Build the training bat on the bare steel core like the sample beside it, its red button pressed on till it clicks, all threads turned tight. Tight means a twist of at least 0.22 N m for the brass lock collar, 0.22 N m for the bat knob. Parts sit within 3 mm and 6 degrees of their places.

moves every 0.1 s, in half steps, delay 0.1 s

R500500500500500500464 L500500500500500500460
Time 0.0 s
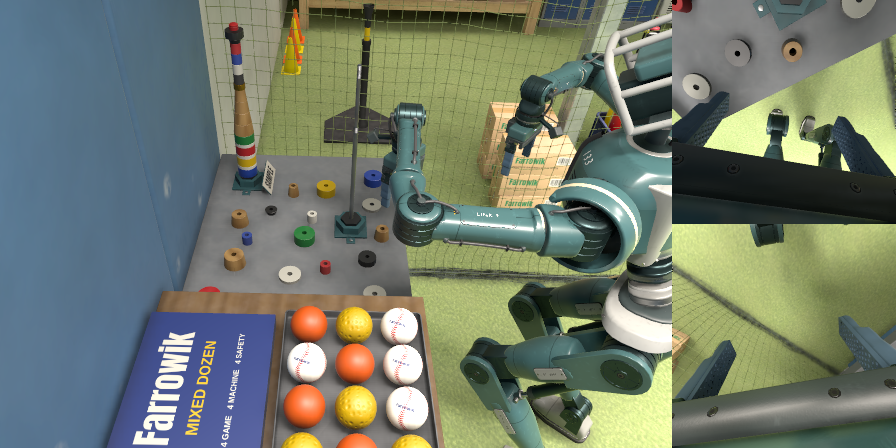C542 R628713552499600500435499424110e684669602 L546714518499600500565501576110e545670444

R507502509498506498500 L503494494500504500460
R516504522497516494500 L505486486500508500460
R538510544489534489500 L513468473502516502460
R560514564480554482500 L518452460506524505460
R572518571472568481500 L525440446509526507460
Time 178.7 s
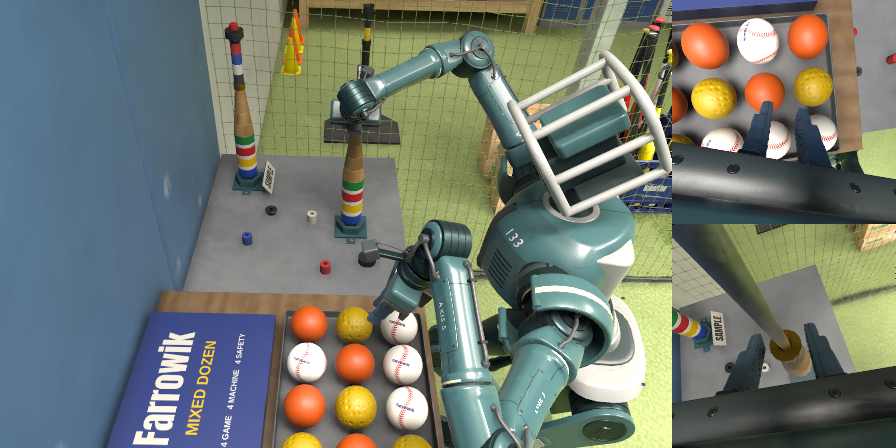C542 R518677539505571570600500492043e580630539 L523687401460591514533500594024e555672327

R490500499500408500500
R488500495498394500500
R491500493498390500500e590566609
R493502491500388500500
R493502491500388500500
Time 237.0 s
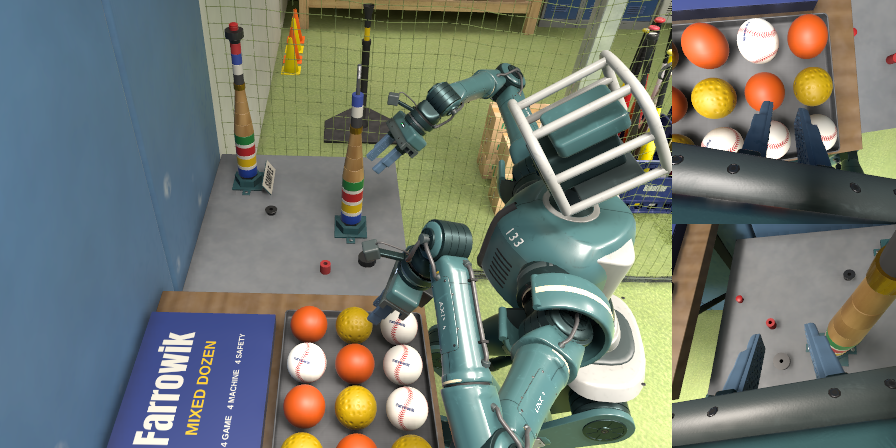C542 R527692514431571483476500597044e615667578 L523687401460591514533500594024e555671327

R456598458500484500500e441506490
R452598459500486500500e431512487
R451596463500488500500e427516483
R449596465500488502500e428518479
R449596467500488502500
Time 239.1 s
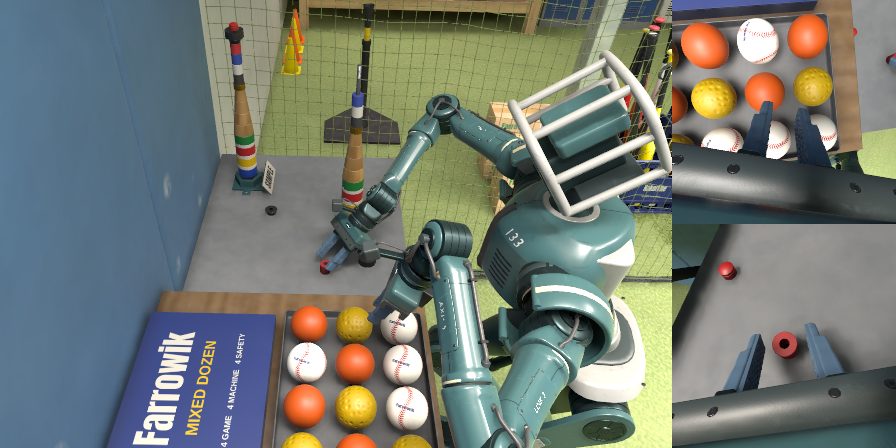C542 R500751493436571469457500590044e578684566 L523687401460591514533500594024e555672327

R500518498e494508495
hold
R500500500
R500500502500500500460
R500500500500500500460
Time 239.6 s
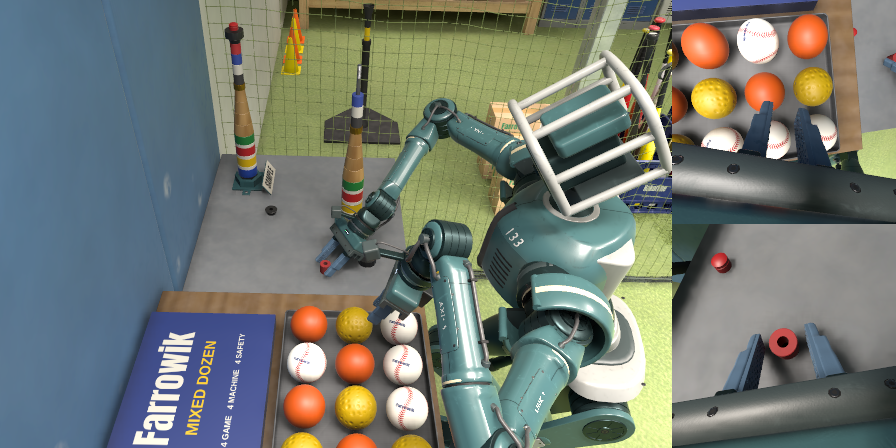C542 R500754492436571469457500590044e576686565 L523687401460591514533500594024e555671327

R500500500502500500460
hold
R500500500500500500500
hold
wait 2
R500484500
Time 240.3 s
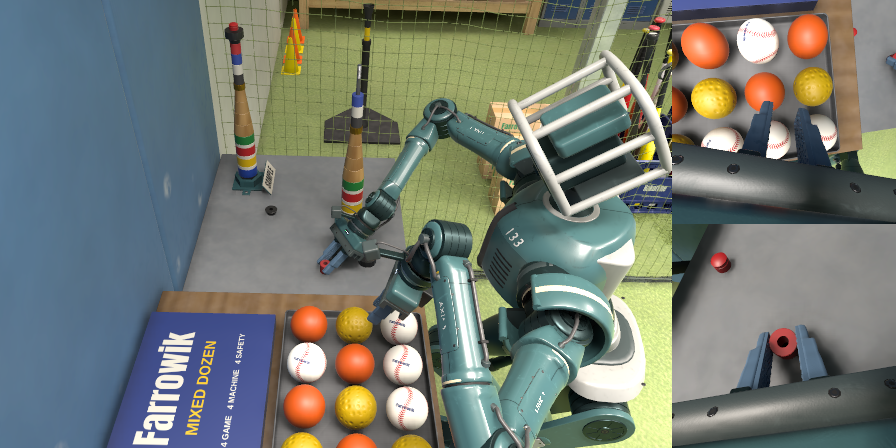C542 R500754492436571469457500590025e576686565 L523687401460591514533500594024e555671327

R500464500
R502434500500502500500
R504412502500504500500e514444505
R504396502500506500500e518432506
R506388505500506500500e522432504
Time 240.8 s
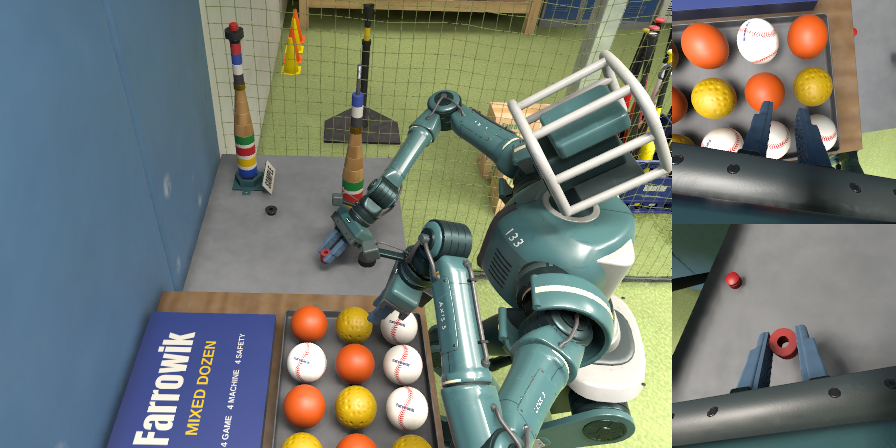C542 R500745492436571470458500591025e578679566 L523687401460591514533500594024e554672327

R508384505500506500500
R511386507500508500500
R511386509500508500500
R513384511500508500500e530448501
R515384513500508500500e532448499
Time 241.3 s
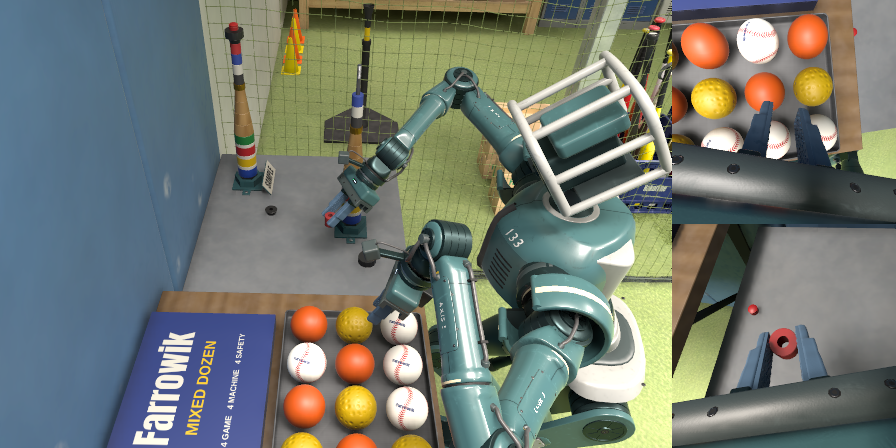C542 R502716494434571474463500593025e585664567 L523687401460591514533500594024e554672327

R515388515500508500500e530454497
R514388519500508500500
R516386524500508500500
R519388528500508500500
R519392530500510500500
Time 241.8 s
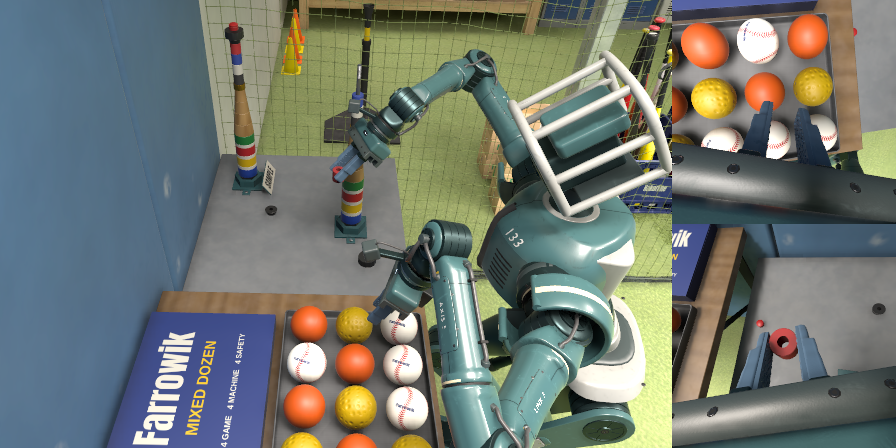C542 R507682499432570479471500596025e593653567 L523687401460591514533500594024e555672327

R519392534500510500500e525466492
R520392538500510500500
R520394546500510500500
R519400552500512500500
R521402558500516500500
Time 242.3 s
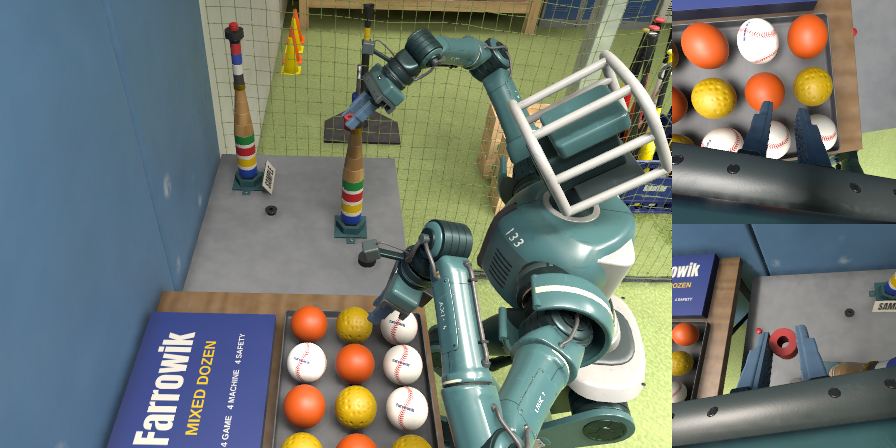C542 R512654509431570485479500598025e599646565 L523687401460591514533500594024e555671327

R522406564500520500500
R519414574502522500500e519470486
R517426580502524500500e519474486
R511452575500524500500e515484491
R502480564500522500500
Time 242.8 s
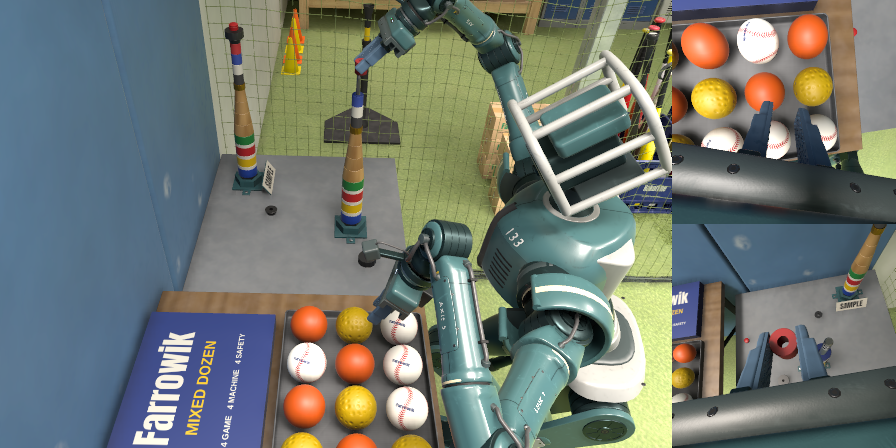C542 R517630526429571497496500600025e604639562 L523687401460591514533500594024e555672327

R494504544500516500500
R492518521
R493516507
R498508504
hold
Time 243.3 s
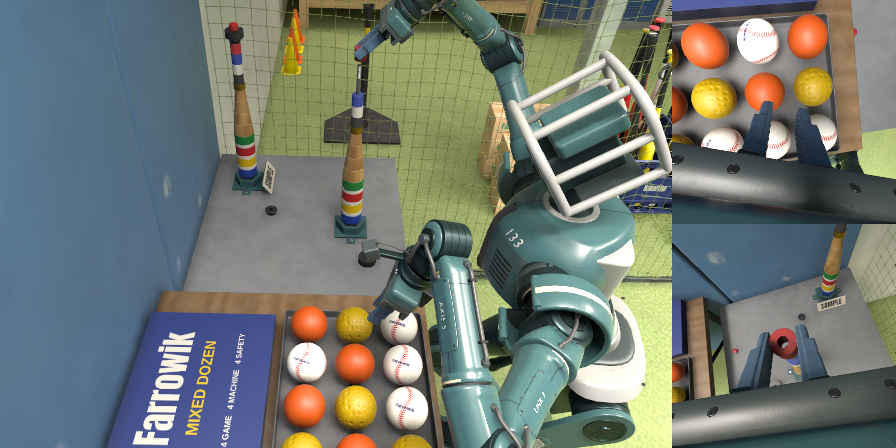C542 R517630536429571505507500600025e605640563 L523687401460591514533500594024e554672327

hold
hold
R498504498
R498506496
R500510498
R500510500
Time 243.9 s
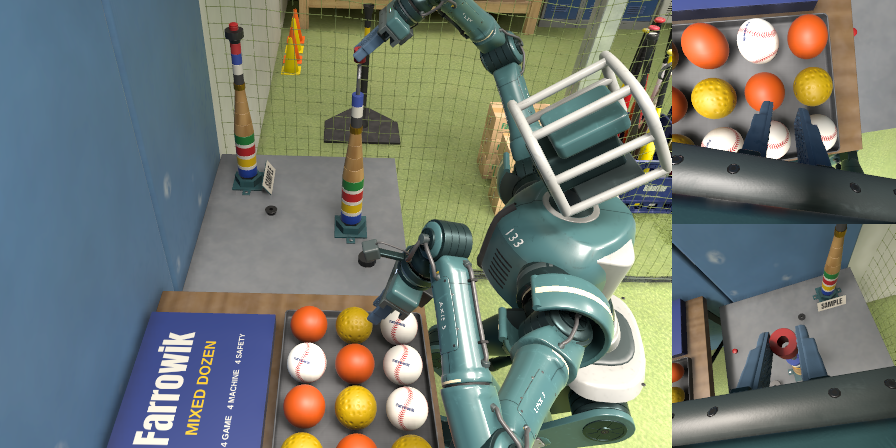C542 R516631536429571505507500600025e605640564 L523687401460591514533500594024e554672327

R500512500
R500512500
R500512500
R500512500
R500508500
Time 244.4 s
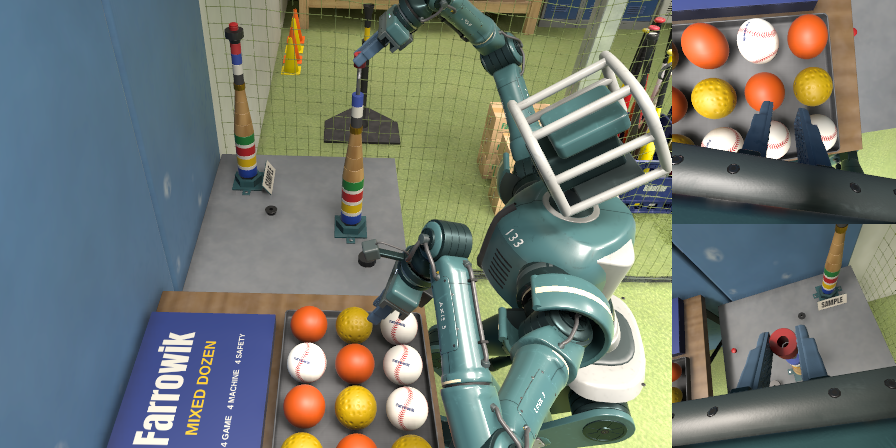C542 R516634536429571505507500600025e606642565 L523687401460591514533500594024e554672327

hold
hold
R500510500
R500522500
R500540500
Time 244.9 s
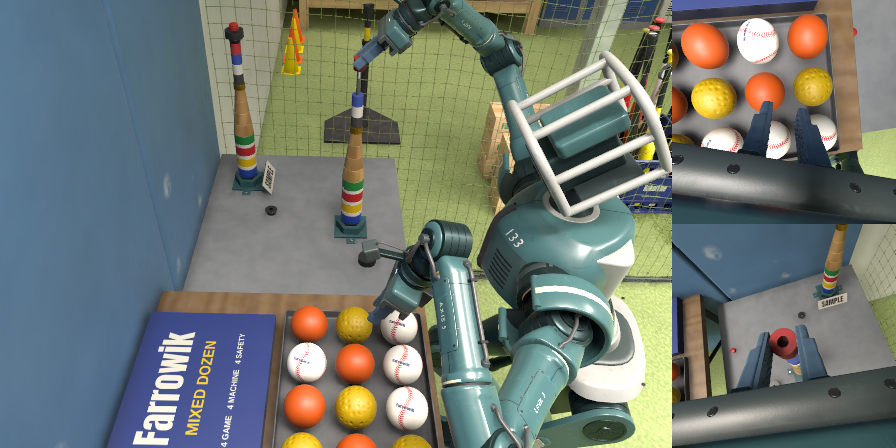C542 R516636536429571505507500600025e606643565 L523687401460591514533500594024e554672327

R500552500
R500556500
R500550500
R500536500
R500524500502500500519
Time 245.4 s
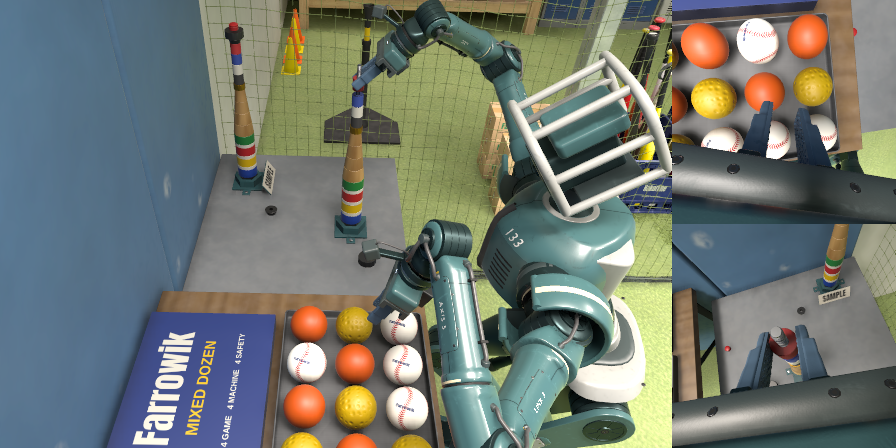C542 R516649536429571505507500600025e608649570 L523687401460591514533500594024e554672327

R500512500
hold
hold
hold
hold
R514494499
